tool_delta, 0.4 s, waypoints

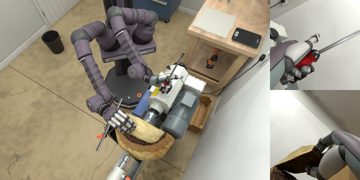R -38 767 231, 77 22 -59, 13 -97 -20, 24, tips 17 20 140, 20 60 141, 5 56 140, -12 54 136, -28 56 121. L 154 784 400, 33 -20 -92, -94 -18 -30, 0, tips 71 -110 88, 21 -22 66, 5 -25 55, -11 -26 51, -26 -24 61. Camera 2053, -3 88 48, 100 3 0

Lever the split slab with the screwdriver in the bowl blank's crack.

R499501499500500500485t499539487i499476488m500490496r500500500 L489497497500501500500t501501501i500496498m499497501r499499497l500498497
